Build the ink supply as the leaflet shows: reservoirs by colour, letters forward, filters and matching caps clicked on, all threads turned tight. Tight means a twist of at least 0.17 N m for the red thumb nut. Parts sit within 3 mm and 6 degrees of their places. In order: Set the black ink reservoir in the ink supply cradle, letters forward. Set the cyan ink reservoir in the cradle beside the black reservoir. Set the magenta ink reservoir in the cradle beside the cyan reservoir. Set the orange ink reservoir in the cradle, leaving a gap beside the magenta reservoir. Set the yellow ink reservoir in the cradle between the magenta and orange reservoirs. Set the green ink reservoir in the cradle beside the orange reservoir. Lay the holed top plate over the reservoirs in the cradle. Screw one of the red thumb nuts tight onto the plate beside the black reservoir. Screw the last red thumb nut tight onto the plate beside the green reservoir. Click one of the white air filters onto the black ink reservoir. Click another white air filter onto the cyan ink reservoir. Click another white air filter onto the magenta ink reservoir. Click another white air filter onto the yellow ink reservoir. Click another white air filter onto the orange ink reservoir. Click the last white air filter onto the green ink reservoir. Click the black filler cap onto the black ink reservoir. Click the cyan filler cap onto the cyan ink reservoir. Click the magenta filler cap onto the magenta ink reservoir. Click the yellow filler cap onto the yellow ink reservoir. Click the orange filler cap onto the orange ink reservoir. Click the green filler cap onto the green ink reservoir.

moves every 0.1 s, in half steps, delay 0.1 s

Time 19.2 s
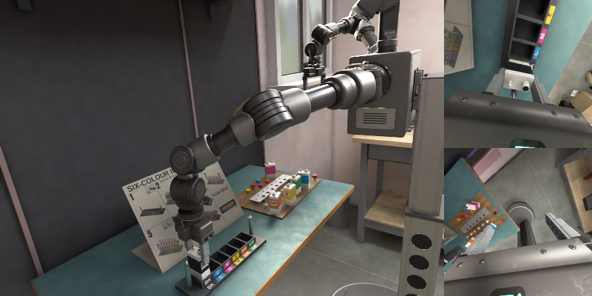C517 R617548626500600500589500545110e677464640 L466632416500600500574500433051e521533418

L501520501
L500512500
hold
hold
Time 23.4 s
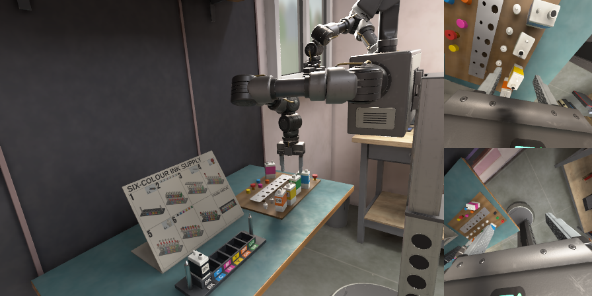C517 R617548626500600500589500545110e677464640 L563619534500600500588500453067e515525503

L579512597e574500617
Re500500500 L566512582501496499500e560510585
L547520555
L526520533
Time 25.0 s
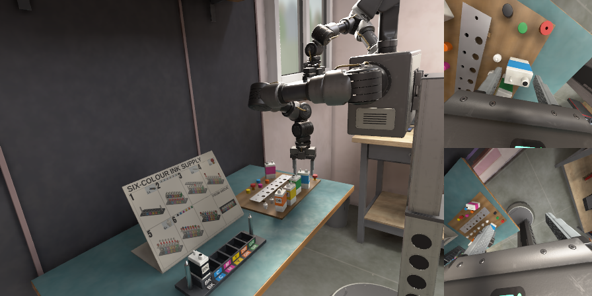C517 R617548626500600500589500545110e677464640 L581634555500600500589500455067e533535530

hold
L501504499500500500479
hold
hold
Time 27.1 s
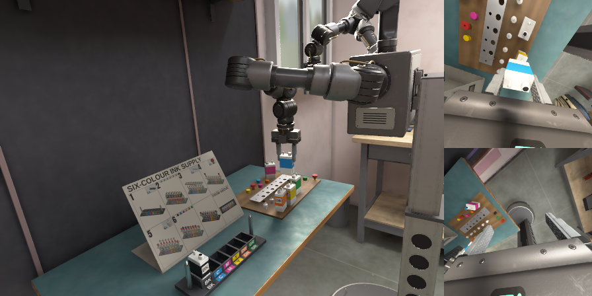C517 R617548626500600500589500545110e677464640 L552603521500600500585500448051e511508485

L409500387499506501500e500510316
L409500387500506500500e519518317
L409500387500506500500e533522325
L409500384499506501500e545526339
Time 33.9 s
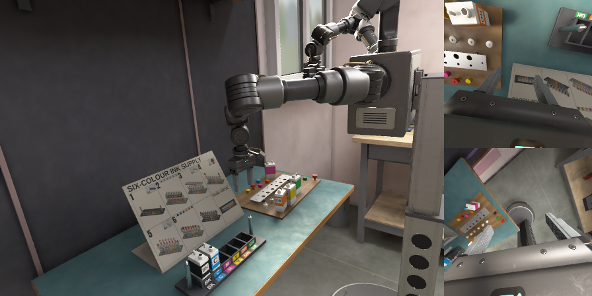C517 R617548626500600500589500545110e677464640 L508619504500600500424499434068e509522447

L556500630500574500500
L555500629500568500500
L556500630500560500500
L555500629501546499500
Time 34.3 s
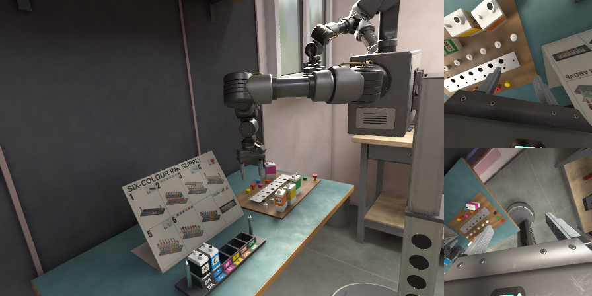C517 R617548626500600500589500545110e677464640 L517619525500600500404500472068e508521473

L555498629501532499500
L556498627500516500500
L557500628e546502629
L557502628
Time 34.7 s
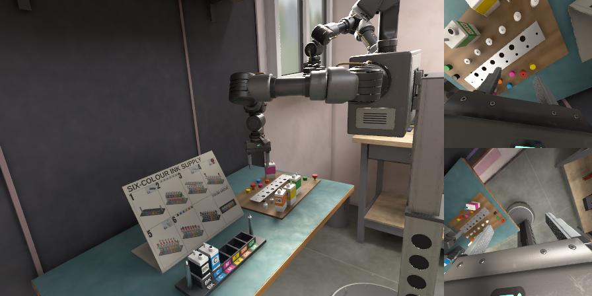C517 R617548626500600500589500545110e677464640 L530619553500600499400500497068e513522499

L555502629
L552504623
L549506615
L542510598
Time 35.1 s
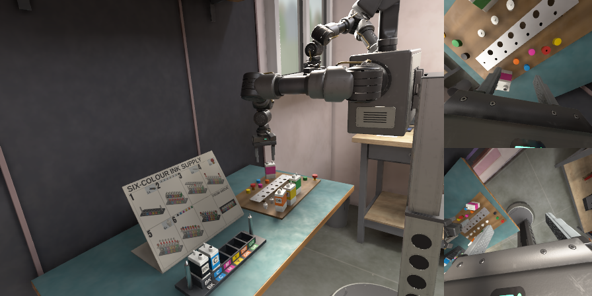C517 R617548626500600500589500545110e677463640 L540620578500600499400500496068e526524522

L533514578
L523518555
L514520535
L506516514
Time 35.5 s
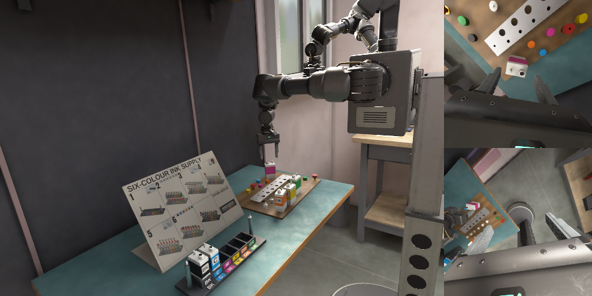C517 R617548626500600500589500545110e677463640 L547623592500600499400500496068e539528536

L500506506
hold
hold
hold
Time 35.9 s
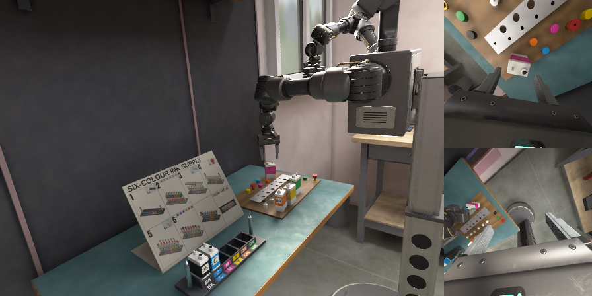C517 R617548626500600500589500545110e677463640 L547624593500600500400500496068e541529538

L500516497
L500532494500496500500
L498550493
L498554496
L500548497
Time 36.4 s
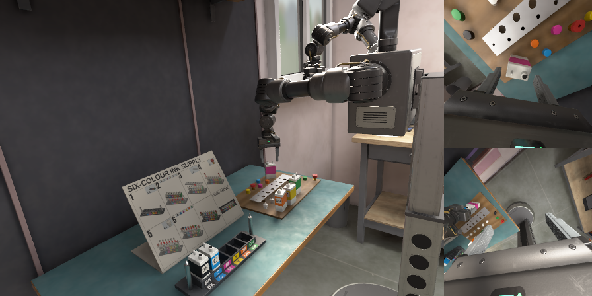C517 R617548626500600500589500545110e677463640 L547629593500600499400500494068e541533538

L501536499501500501496
L500520500
L500508500500500500475
hold
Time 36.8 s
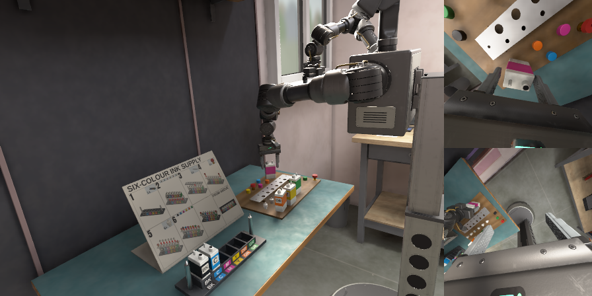C517 R617548626500600500589500545110e677463640 L547637592500600500400500495067e543538539

hold
hold
L500496500
L499478499
L497458494
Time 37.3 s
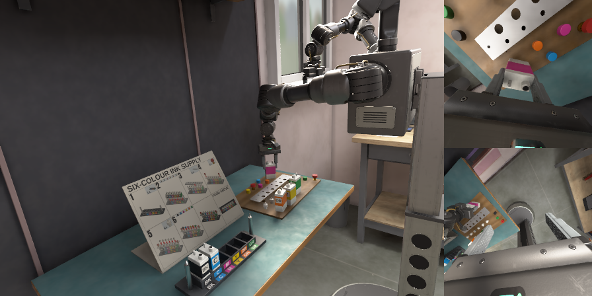C517 R617548626500600500589500545110e677463640 L547637592500600499400500495051e543538539

L492442485
L489438471
L480440448
L471448426
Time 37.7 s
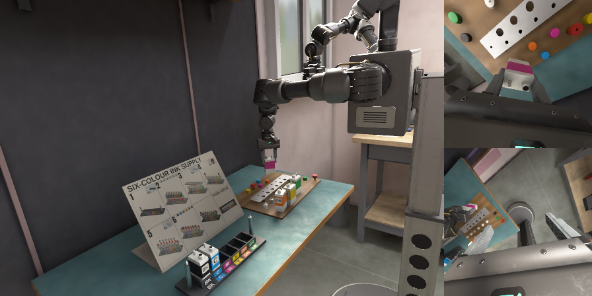C517 R617548626500600500589500545110e677463640 L546627590499600500400499495051e538531536

L460460402
L454472388e426468400
L450484376e425474388
L448492371e434480383
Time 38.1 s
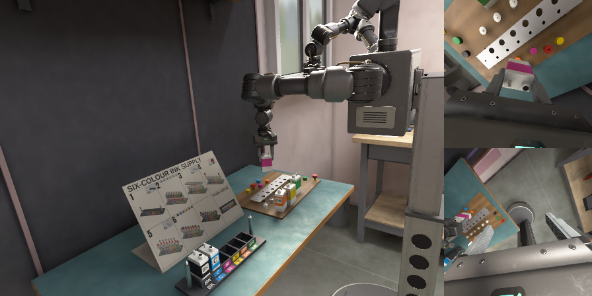C517 R617548626500600500589500545110e677464640 L539619573499600500400499495051e524524520

L448494371
L448502369
L448500369500500500500
L448500371
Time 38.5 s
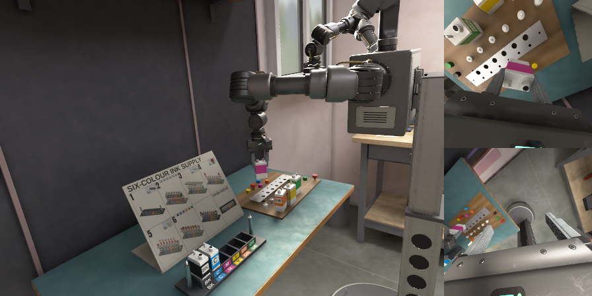C517 R617548626500600500589500545110e677463640 L529618548500600500400500495051e512521497

L447498370
L448500371
L451500377500490500500e498494371
L454500382499478499500e505494378
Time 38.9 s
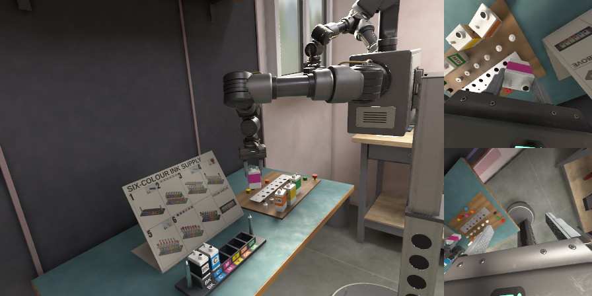C517 R617548626500600500589500545110e677463640 L518618524500600500400500494051e508521470

L453498384499454499500e512496379
L451498380500432500500
L450502376499414501500
L450502373499402501500
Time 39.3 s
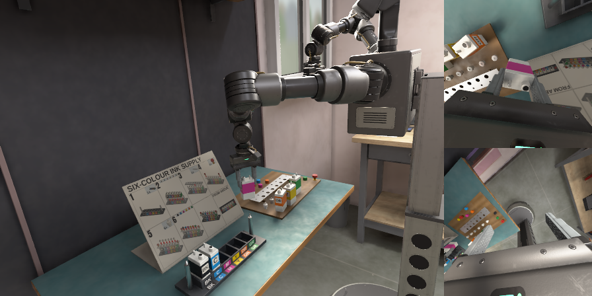C517 R617547626500600500589500545110e677463640 L509618501500600501405500468051e509520447

L451500377500396500500
L451498383500394500500
L454498385500396500500
L454498388497396500500
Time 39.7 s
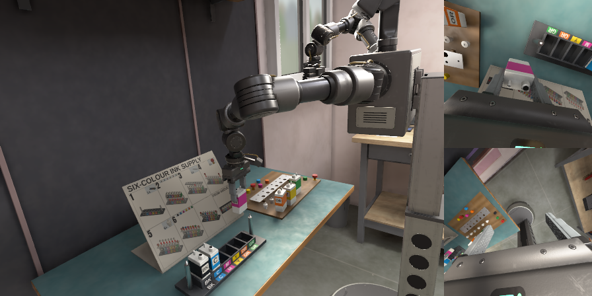C517 R617548626500600500589500545110e677463640 L499618477500600501446501416051e517523425

L454500385497396500500
L453500387500396500500
L454500385500402500500
L456502390499410501500
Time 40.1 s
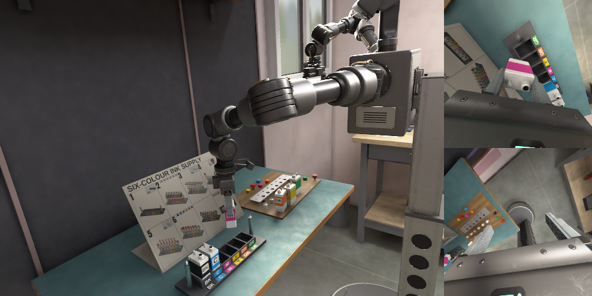C517 R617548626500600500589500545110e677463640 L490618455500600500513500401051e524525412

L462506406499428501500
L471514426499444501500
L477524451500460500500
L486534468500470500500
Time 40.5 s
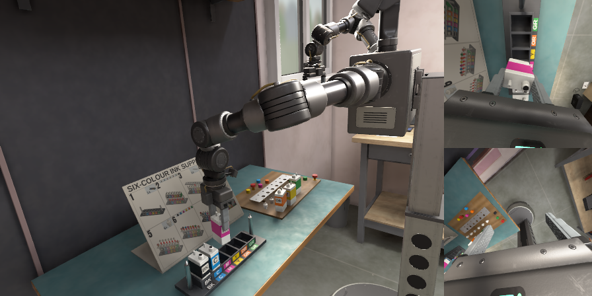C517 R617548626500600500589500545110e677463640 L483619438500600500557500418051e529527406

L492540482499480501500
L497536492499484501500
L499522499
L501508501
